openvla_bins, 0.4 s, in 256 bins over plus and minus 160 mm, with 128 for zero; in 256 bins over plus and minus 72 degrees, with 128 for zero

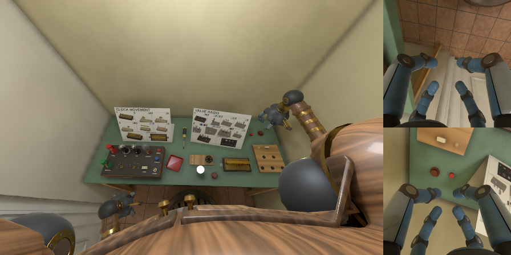R 521 -34 885, 10 38 92, -88 -40 27, 40, tips 0 -30 179, 29 0 179, 0 30 179, -30 0 179. L -418 489 822, -18 43 88, 78 61 -14, 59, tips 0 40 179, 39 0 179, 0 -39 179, -39 0 179. Base. Camera 991, 0 -54 -84

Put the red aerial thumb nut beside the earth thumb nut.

131 114 166 114 122 133 52 128 128 128 128 128 128 128 128 128 128 128 128 128 128 128 128 128 128 78 128 128 128 128 128 128 128 128 128 128 128 128 128 128 128
